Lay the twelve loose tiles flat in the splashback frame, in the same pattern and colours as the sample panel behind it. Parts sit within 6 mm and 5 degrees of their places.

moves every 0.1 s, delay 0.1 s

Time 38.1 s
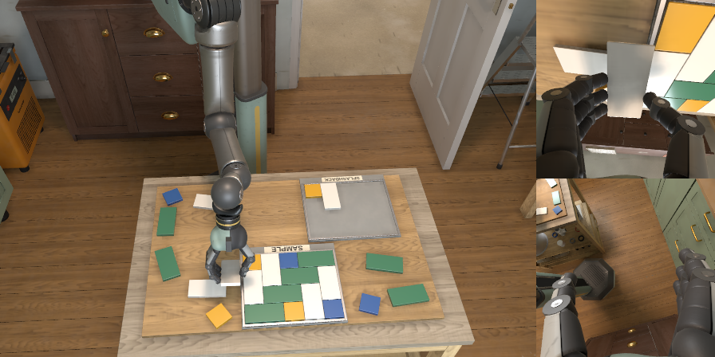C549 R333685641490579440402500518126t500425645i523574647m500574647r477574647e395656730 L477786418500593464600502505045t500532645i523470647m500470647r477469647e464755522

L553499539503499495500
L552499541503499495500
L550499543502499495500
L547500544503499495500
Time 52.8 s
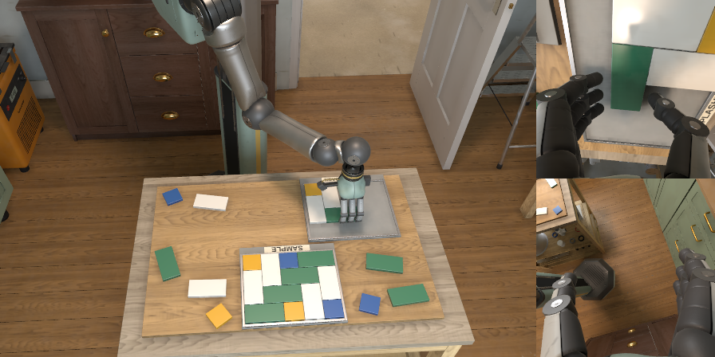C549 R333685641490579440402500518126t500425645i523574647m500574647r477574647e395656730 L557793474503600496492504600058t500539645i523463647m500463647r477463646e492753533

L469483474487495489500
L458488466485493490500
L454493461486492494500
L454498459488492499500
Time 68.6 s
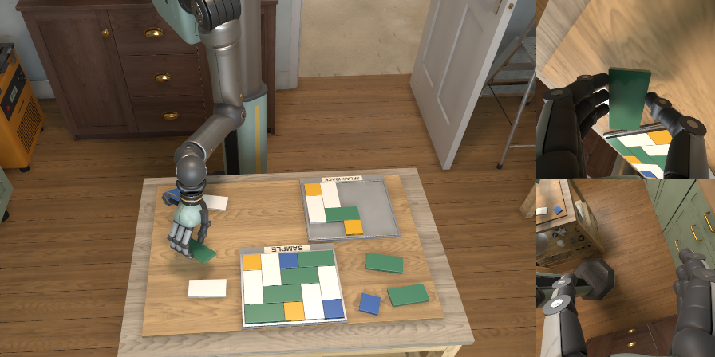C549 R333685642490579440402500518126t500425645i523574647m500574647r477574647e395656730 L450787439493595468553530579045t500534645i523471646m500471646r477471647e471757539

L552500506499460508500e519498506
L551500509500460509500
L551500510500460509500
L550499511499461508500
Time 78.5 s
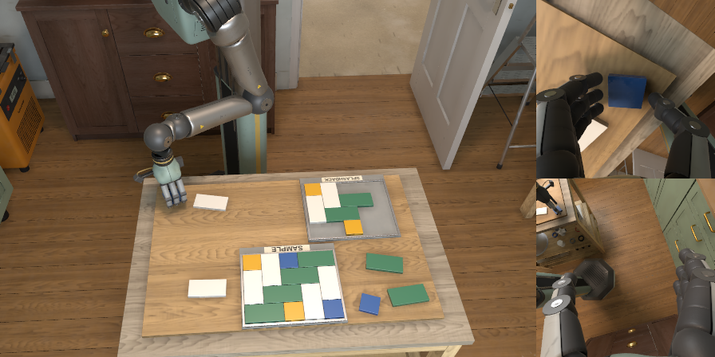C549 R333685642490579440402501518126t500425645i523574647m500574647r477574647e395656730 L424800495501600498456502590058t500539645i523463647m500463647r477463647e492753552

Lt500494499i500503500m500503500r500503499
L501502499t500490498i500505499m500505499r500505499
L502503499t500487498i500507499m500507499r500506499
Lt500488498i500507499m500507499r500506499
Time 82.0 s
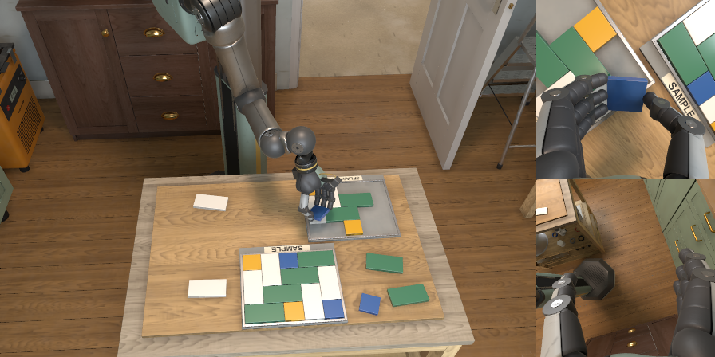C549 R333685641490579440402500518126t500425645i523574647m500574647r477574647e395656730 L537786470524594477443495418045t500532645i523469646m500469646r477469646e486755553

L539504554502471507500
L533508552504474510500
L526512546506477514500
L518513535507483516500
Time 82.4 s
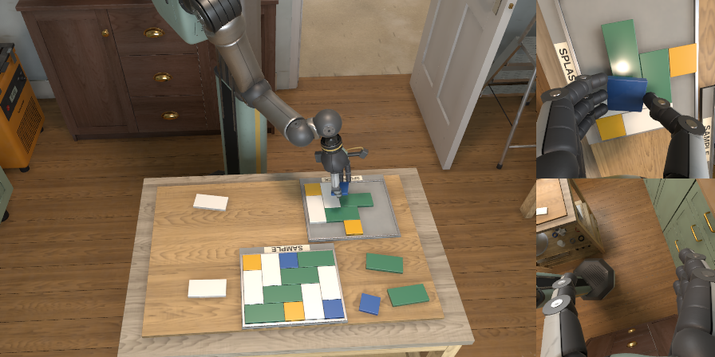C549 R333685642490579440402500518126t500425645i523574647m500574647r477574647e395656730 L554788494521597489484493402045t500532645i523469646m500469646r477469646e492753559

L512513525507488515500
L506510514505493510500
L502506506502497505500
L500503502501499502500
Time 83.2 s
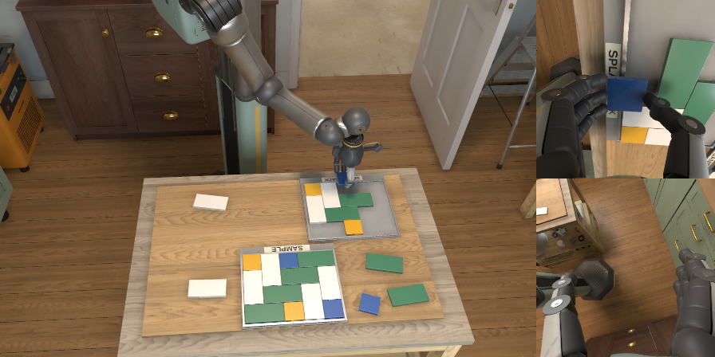C549 R333685642490579440402500518126t500425645i523574647m500574647r477574647e395656730 L560794506499600502506502400045t500532645i523469646m500469646r477469646e500750557

L500509498
L500508498500501500500
L499504499
L498503500
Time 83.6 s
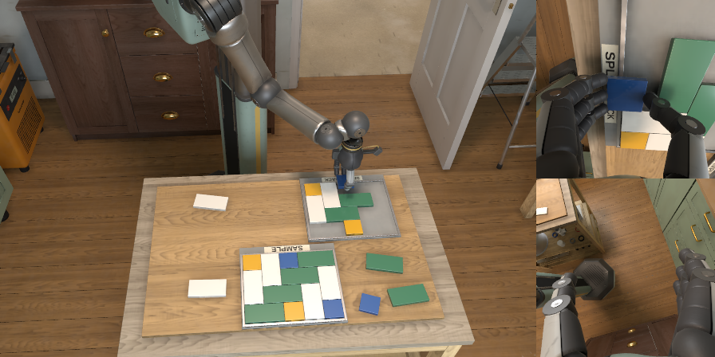C549 R333685642490579440402500518126t500425645i523574647m500574647r477574647e395656730 L560797506500600502504502400045t500532645i523469646m500469646r477469646e498751556

L497502500
hold
L499501499t500491498i500504499m500504499r500504499
Lt500497500i500501500m500501500r500502500
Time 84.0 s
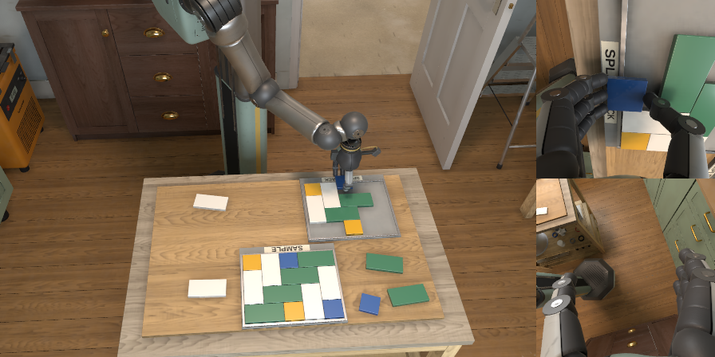C549 R333685642490579440402500518126t500425645i523574647m500574647r477574647e395656730 L559798506500600502504502400045t500532645i523469646m500469646r477469646e497751556

Lt500501500i500499500m500499500r500499500
hold
Lt500501500i500499500m500499500r500499500
Lt500501500i500499500m500499500r500499500
Lt500503500i500497500m500497500r500497500
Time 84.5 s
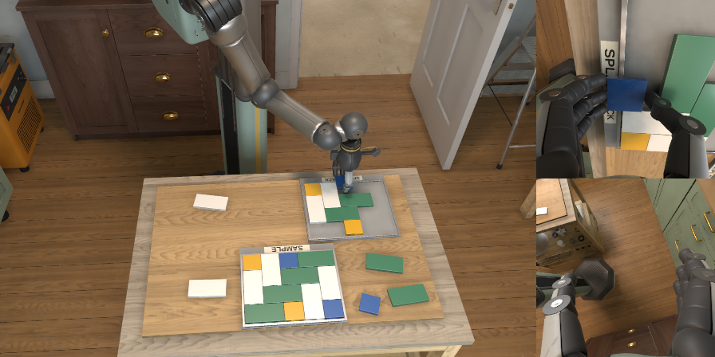C549 R333685642490579440402500518126t500425645i523574647m500574647r477574647e395656730 L559798506500600502504502400048t500534645i523468647m500468646r477468647e497751556

Lt500505500i500496500m500496500r500496500
Lt500504500
Lt500502500
hold
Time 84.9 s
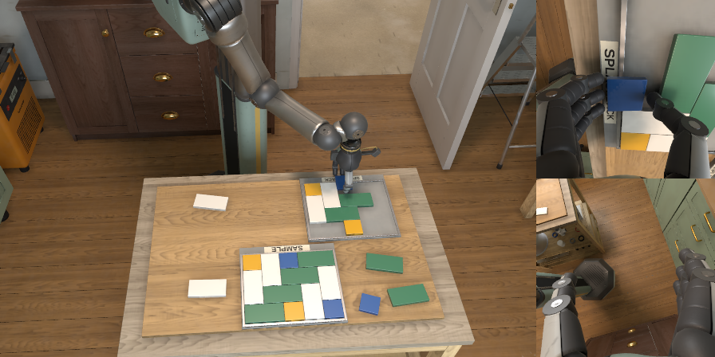C549 R333685642490579440402500518126t500425645i523574647m500574647r477574647e395656730 L559798506500600502504502400055t500538645i523464647m500464646r477464647e497751556

L500498500495500500500
L500496501491500500500
L500497499492500500500
L500498497495500499500
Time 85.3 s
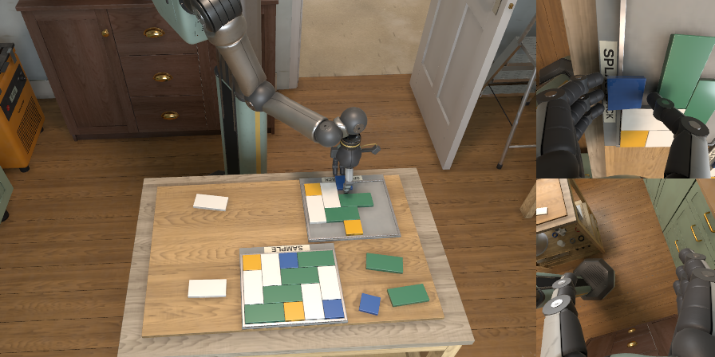C549 R333685642490579440402500518126t500425645i523574647m500574647r477574647e395656730 L559797506500600493504493400056t500538645i523464647m500464646r477464647e494753554

L500499493497500499500
L501500490
L501500488
L501500487
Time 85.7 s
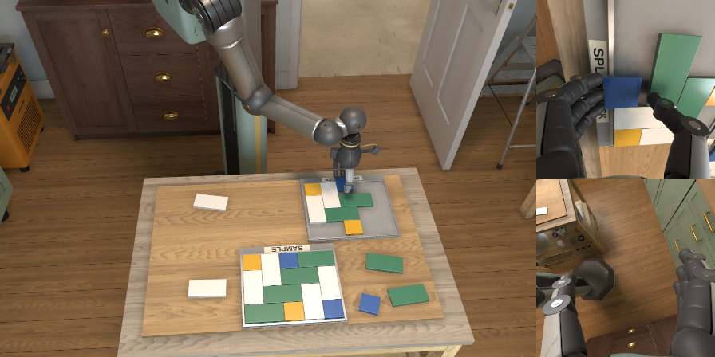C549 R333685642490579440402500518126t500425645i523574647m500574647r477574647e395656730 L559797503501599489504489401056t500538645i523464647m500464646r477464647e491754551

L501500490
L500500493
hold
L500500499
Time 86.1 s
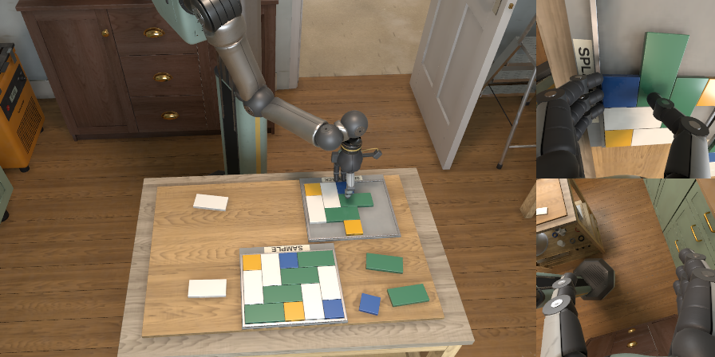C549 R333685642490579440402500518126t500425645i523574647m500574647r477574647e395656730 L559797499501599490504489401056t500538645i523463647m500464646r477464647e493753548

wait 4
L499500499
hold
hold
hold
L500498500503500500500
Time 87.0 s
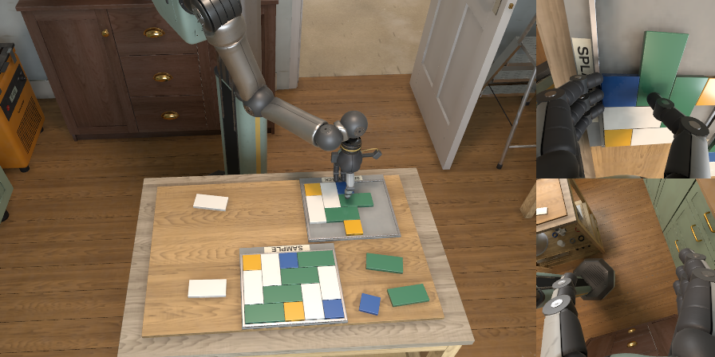C549 R333685642490579440402500518126t500425645i523574647m500574647r477574647e395656730 L559797499501599489504489401056t500538645i523463647m500464646r477464647e493753548

L500495500505500500500t500502500i500499500m500499500r500499500
L499489499504501499500
L497483494502503496500
L489481483500510491500
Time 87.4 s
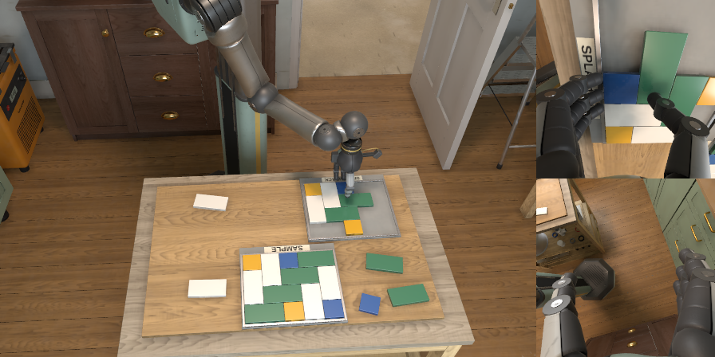C549 R333685642490579440402500518126t500425645i523574647m500574647r477574647e395656730 L559794499502600495503494400057t500539645i523463647m500463646r477463647e497752552

L480482470498517486500
L470488459496525485500
L462494451496531485500
L457499450497533488500
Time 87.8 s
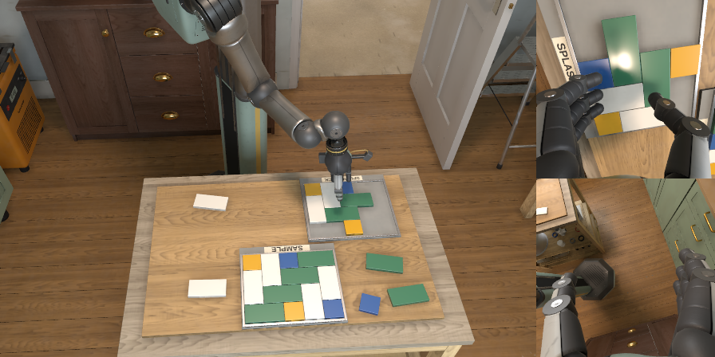C549 R333685642490579440402500518126t500425645i523574647m500574647r477574647e395656730 L551787487518598489478493403058t500539645i523463647m500463646r477463647e494752556

L455500453498533492500
L451500456500533494500
L448500461502532496500
L445500465503533497500
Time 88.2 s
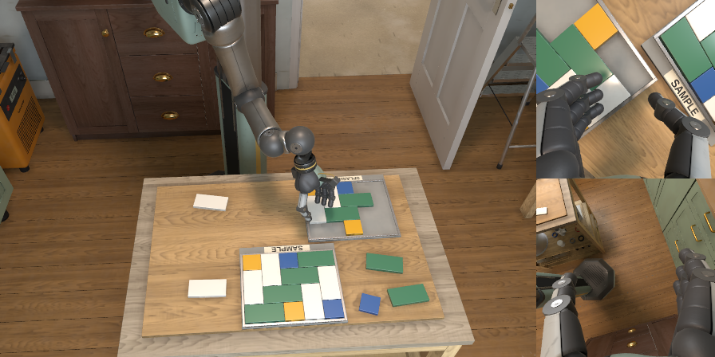C549 R333685641490579440402500518126t500425645i523574647m500574647r477574647e395656730 L530787466523594476433498426058t500539645i523463647m500463646r477463647e485755553

L442500469502534497500
L440500474501533496500
L438500479502533496500
L437500485502533496500
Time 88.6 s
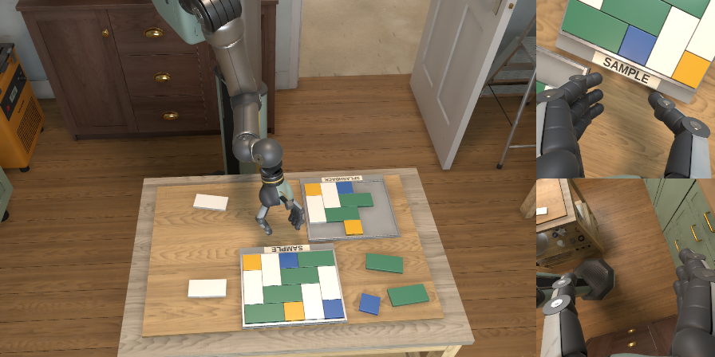C549 R333685641490579440402500518126t500425645i523574647m500574647r477574647e395656730 L504787453515594470405505468058t500539645i523463647m500463646r477463647e483756551

L436500490501533497500
L435500495501533497500
L435500500501533496500
L437500507500533496500
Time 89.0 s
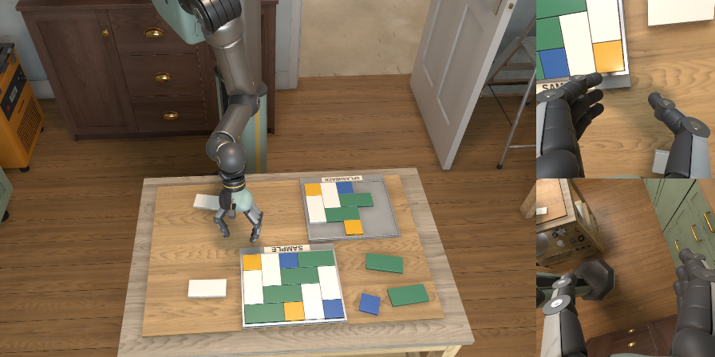C549 R333685642490579440402500518126t500425645i523574647m500574647r477574647e395656730 L475787448505594467402512518058t500539645i523463647m500463646r477463647e482756550

L437500512500533497500
L438500518500533497500
L440500522500533497500
L442501528499533497500
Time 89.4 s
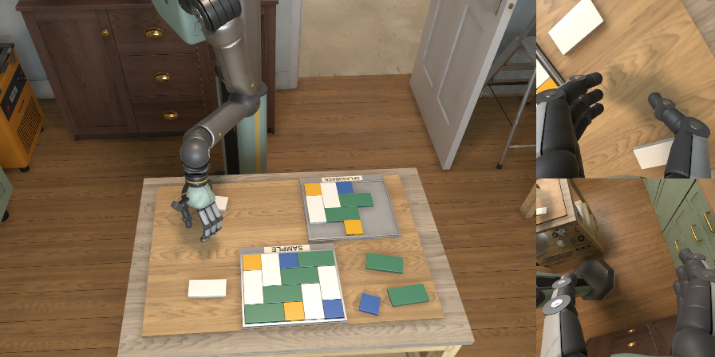C549 R333685642490579440402501518126t500425645i523574647m500574647r477574647e395656730 L447787454495594467425518563058t500539645i523463647m500463646r477463647e482756551

L445500532499533497500
L448500537502533496500
L452500540505532494500
L459500539508530492500
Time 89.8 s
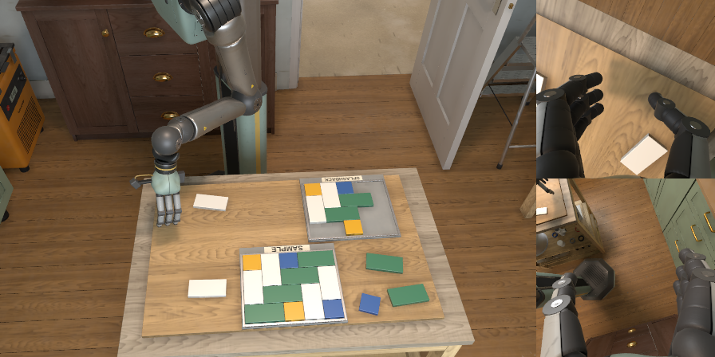C549 R333685642490579440402501518126t500425645i523574647m500574647r477574647e395656730 L422787468485595472466522591058t500539645i523463647m500463646r477463647e484756552

L468500535510526490500
L477504528511519490500
L484508521511514490500
L492508512509508492500
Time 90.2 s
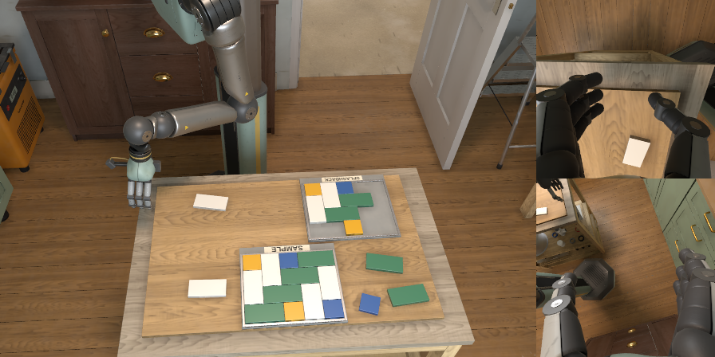C549 R333685642490579440402501518126t500425645i523574647m500574647r477574647e395656730 L407788484492599489507512599058t500539645i523463647m500463646r477463647e479757544

L498506505505503495500
L500503501503501498500
hold
hold
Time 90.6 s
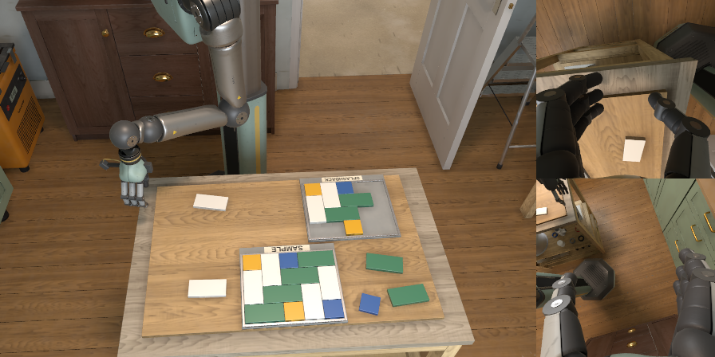C549 R333685642490579440402501518126t500425645i523574647m500574647r477574647e395656730 L404790488500600498516502599058t500539645i523463647m500463646r477463647e473757541

hold
hold
hold
L502500500
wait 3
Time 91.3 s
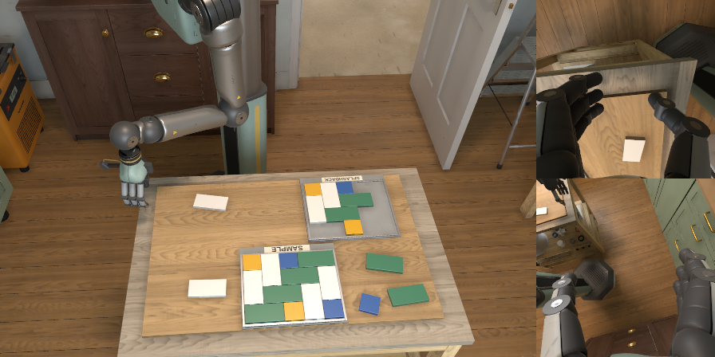C549 R333685642490579440402501518126t500425645i523574647m500574647r477574647e395656730 L404790488500600498515502599058t500539645i523463647m500463646r477463647e473757541

L502500500 B497502500
B488507500
B476514500
B465521500
B456526500
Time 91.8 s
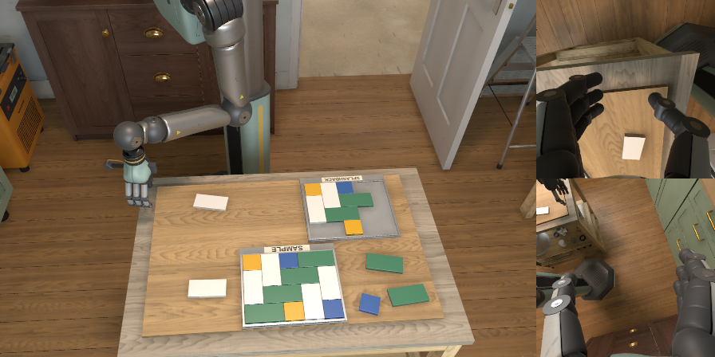C549 R337686642490579440402501517126t500425645i523574647m500574647r477574647e401656730 L409791488500600498515502599058t500539645i523463647m500463646r477463647e480757542

B450529500
B449530500
B451529499
B456526499
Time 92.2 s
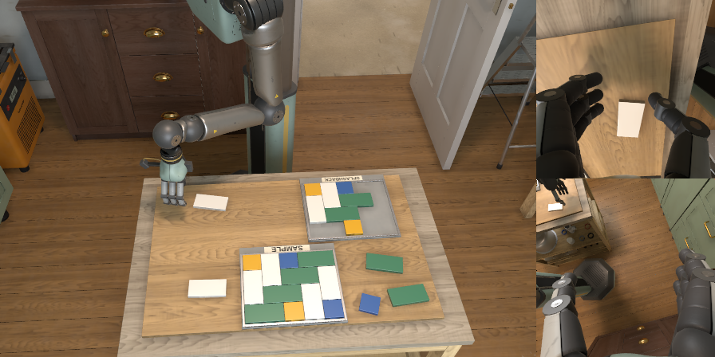C549 R365685642489579440402500518126t500425645i523574647m500574647r477574647e426656731 L435790489499600498515502599058t500539645i523463647m500463646r477463647e504757543

B464521500
B474515500
B487508500
hold
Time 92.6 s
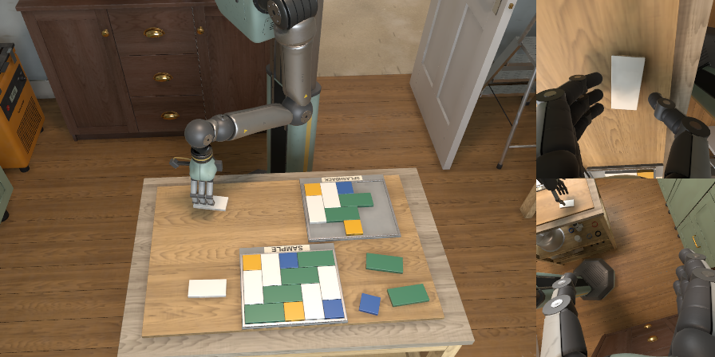C549 R384685643489579440402500518126t500425645i523574647m500574647r477574647e445656731 L454790489499600498515502599058t500539645i523463647m500463646r477463647e523757543

hold
hold
hold
hold
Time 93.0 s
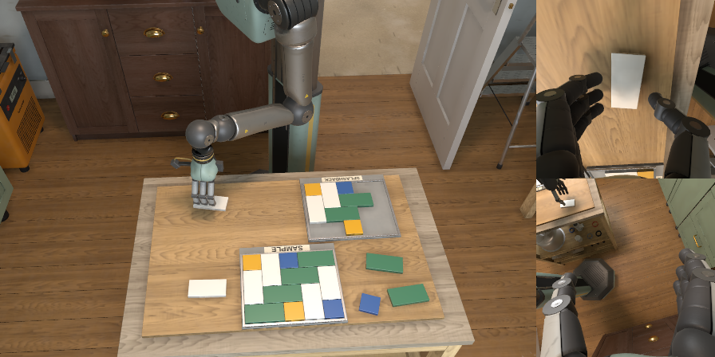C549 R382686643490579440402501518126t500425645i523574647m500574647r477574647e445656731 L453791489500600498515502599058t500539645i523463647m500463646r477463647e523757543

hold
hold
hold
hold
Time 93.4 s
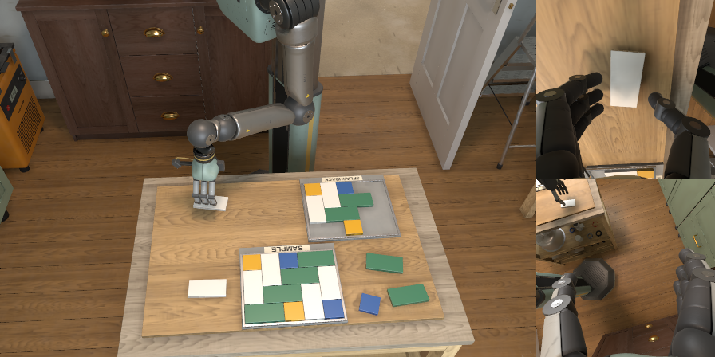C549 R384685643489579440402500518126t500425645i523574647m500574647r477574647e446656731 L455790489500600498515502599058t500539645i523463647m500463646r477463647e524757543

hold
L501512501
L501522502
L501520501
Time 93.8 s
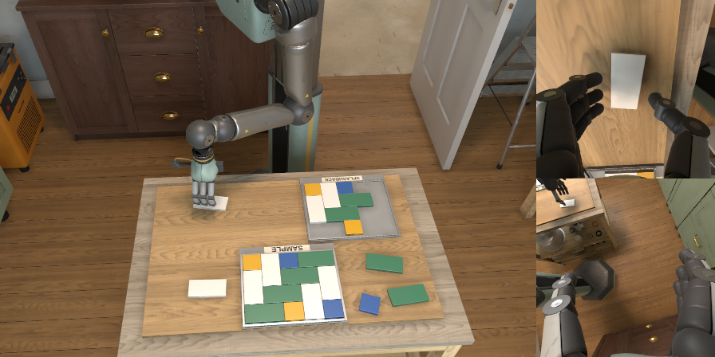C549 R383685643490579440402501518126t500425645i523574647m500574647r477574647e445656731 L454793489500600498515502599058t500539645i523463647m500463646r477463647e524757543

L501513500
L501509500
L501508500t500498500i500502500m500502500r500502500
L501505499i500501500m500501500r500501500
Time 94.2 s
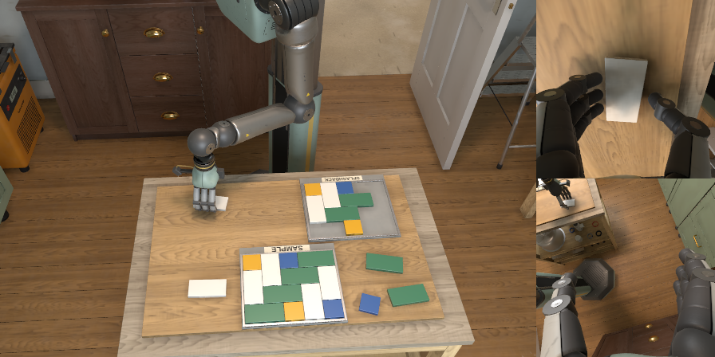C549 R383685643490579440402501518126t500425645i523574647m500574647r477574647e445656731 L454800490500600498515502599058t500539645i523463647m500463646r477463647e524757545

L501502499t500494500i500503500m500503500r500503500
L501502499t500497500
Lt500495500i500505500m500505500r500505500
Lt500495500i500505500m500505500r500505500
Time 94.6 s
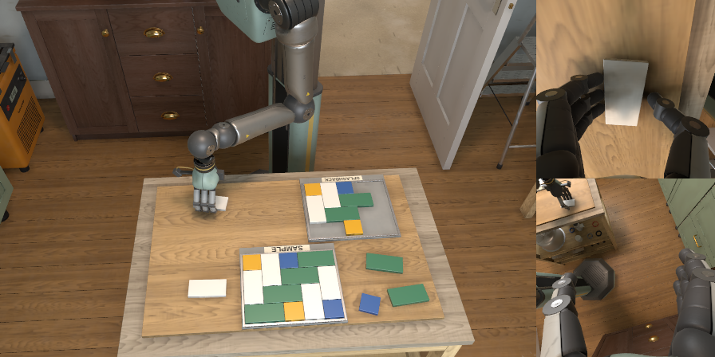C549 R383685643490579440402501518126t500425645i523574647m500574647r477574647e445656731 L454801490500600499515501599055t500538645i523465647m500465646r477465647e524757545

Li500505500m500505500r500505500
Lt500495500i500505500m500505500r500504500
Lt500495500
Lt500495500
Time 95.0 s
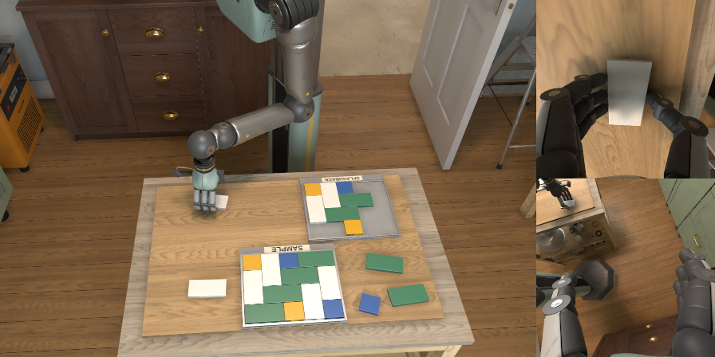C549 R383685643490579440402501518126t500425645i523574647m500574647r477574647e445656731 L454801490500600499515501599049t500537645i523469647m500470647r477470647e524757545

Lt500498500i500501500m500501500
Lt500493498i500503499m500503499r500503499
L502497499t500488498i500505499m500505499r500505499
L502492499t500487498i500506499m500506499r500506499
L502485498499499501500t500488498i500506499m500507499r500507499
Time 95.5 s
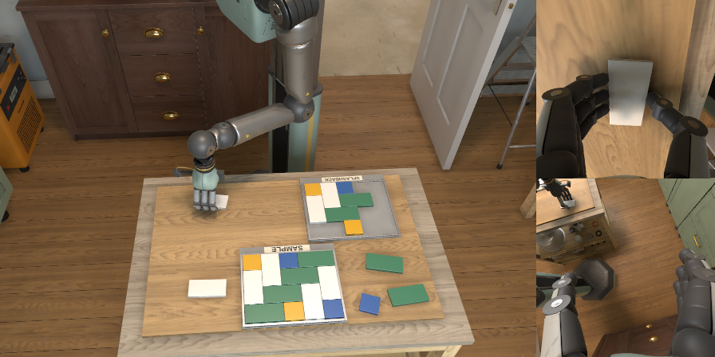C549 R383685643490579440402501518126t500425645i523574647m500574647r477574647e445656731 L454800490500600499515501599046t500535645i523471646m500471646r477472646e524757545

L504481494498498502500t500488498i500507499m500508499
L512479483493493506500
L522479471488488511500
L533482462487483512500
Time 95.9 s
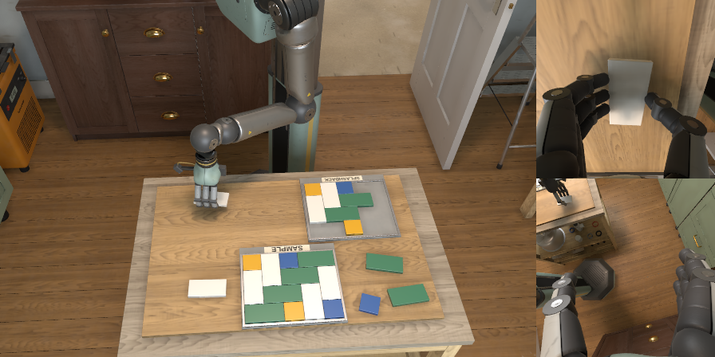C549 R383685643490579440402501518126t500425645i523574647m500574647r477574647e445656731 L456793486495600493510507599045t500535645i523471646m500472647r477472647e527757545

L542485455488479510500
L548490454490477507500
L552495457493476504500
L556498462496476502500
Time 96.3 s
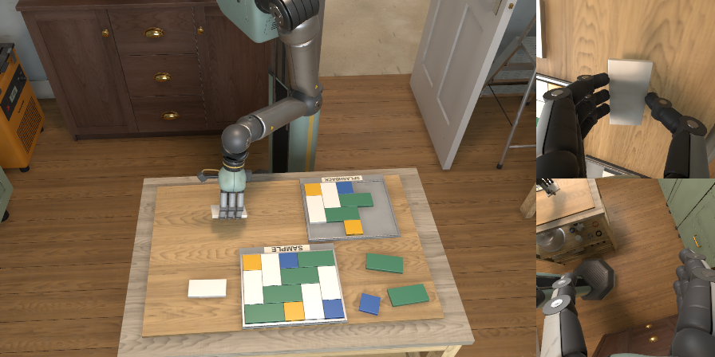C549 R383685643490579440402500518126t500425645i523574647m500574647r477574647e445656731 L473787467485595473478523595045t500535645i523471646m500472647r477472647e530756553

L559500467498476501500
L563500473499476501500
L565500480500476501500
L566500487500476500500
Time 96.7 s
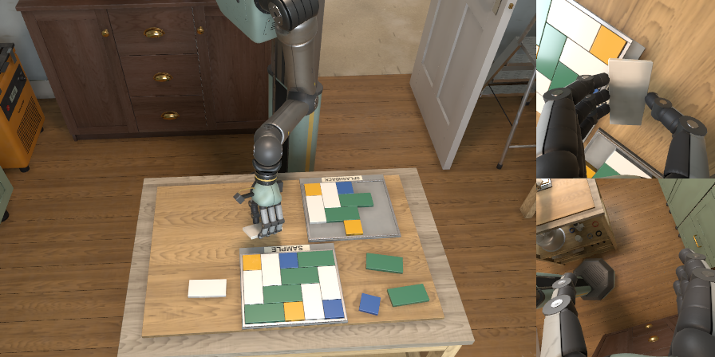C549 R383685643490579440402501518126t500425645i523574647m500574647r477574647e445656731 L498786452494594466445525580045t500535645i523471646m500472647r477472647e527757553

L567500492500476500500
L569500499500476501500
L567500506500477501500
L566500512500477500500
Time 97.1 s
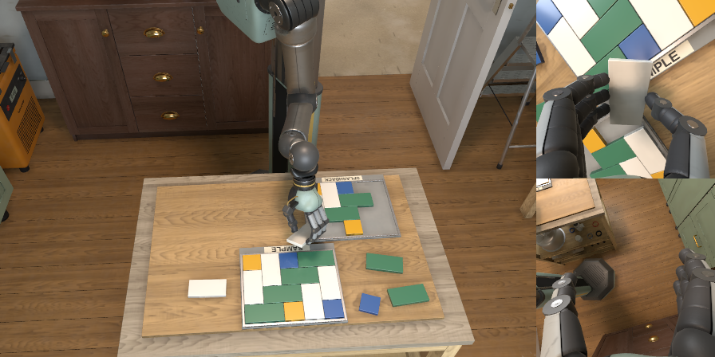C549 R383685643490579440402501518126t500425645i523574647m500574647r477574647e445656731 L528786448505594466420524555045t500535645i523472646m500472647r477472647e527757552

L565500517500476501500
L564501523502476502500
L558503527506478503500
L553508528510479505500
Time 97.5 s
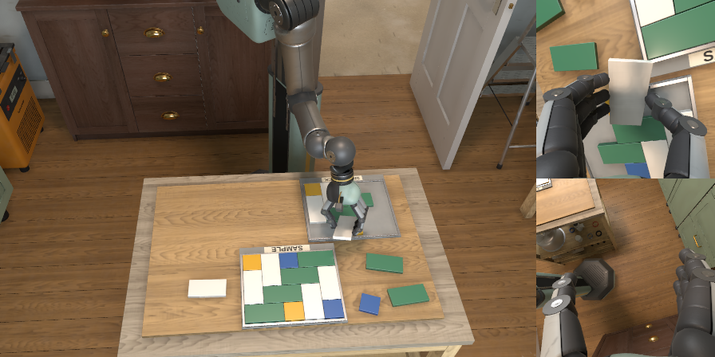C549 R383685643490579440402501518126t500425645i523574647m500574647r477574647e445656731 L556786455514595470405521524045t500535645i523472646m500472647r477472647e527757553

L545512526512481508500
L533513521514486510500
L523512515513490510500
L513509509509495507500
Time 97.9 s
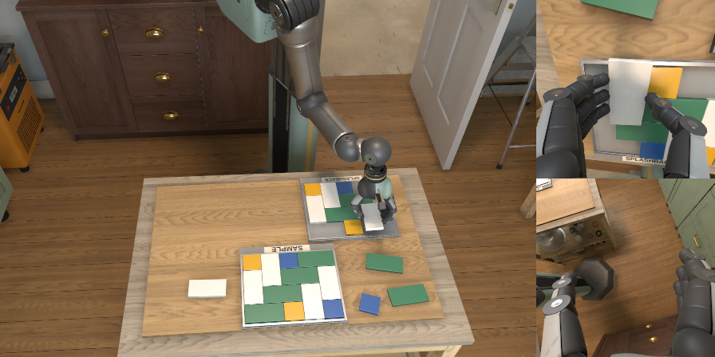C549 R384685643490579440402500518126t500425645i523574647m500574647r477574647e445656731 L576791467508599491400508500045t500535645i523472646m500472647r477472647e535755548

L506506505505498503500
L502503501
L500501500
L499500500500500500500
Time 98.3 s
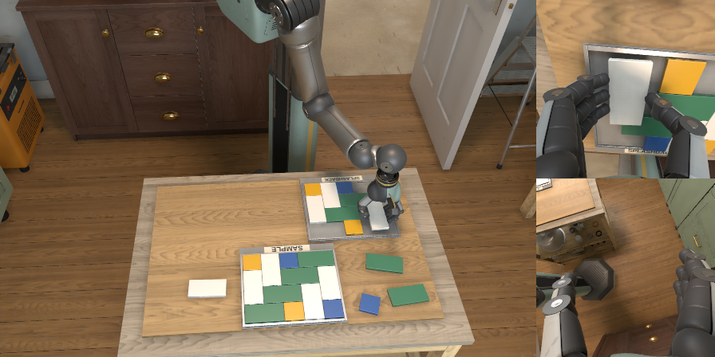C549 R384685643490579440402500518126t500425645i523574647m500574647r477574647e445656731 L580794470502600500400502495045t500535645i523472646m500472647r477472647e539755544

hold
hold
hold
L502502499500501500500
L503504498500502500500
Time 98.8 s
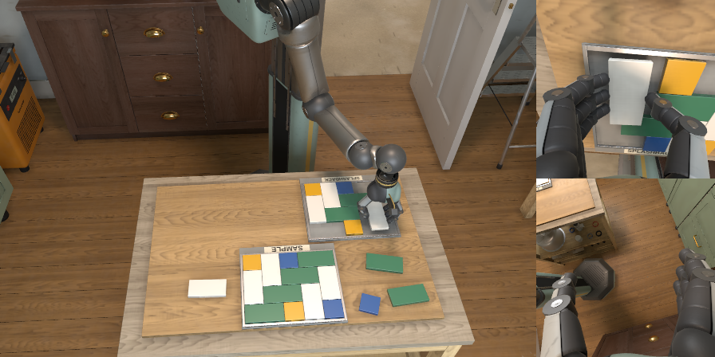C549 R384685643490579440402500518126t500425645i523574647m500574647r477574647e445656731 L580795470502600500400502495045t500535645i523472646m500472647r477472647e539755544

L502505499
L501505500
L500504500
L500503501
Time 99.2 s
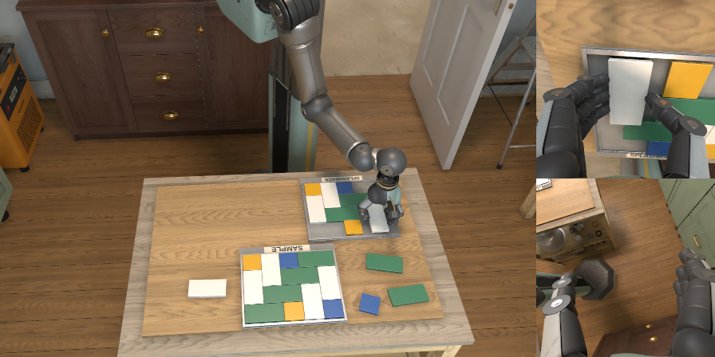C549 R384685643490579440402500518126t500425645i523574647m500574647r477574647e445656731 L580797469502600500400502497045t500535645i523472646m500472647r477472647e538755543

L500502502
L500502503
L500503502
L500505501t500491498i500504499m500505498r500505499
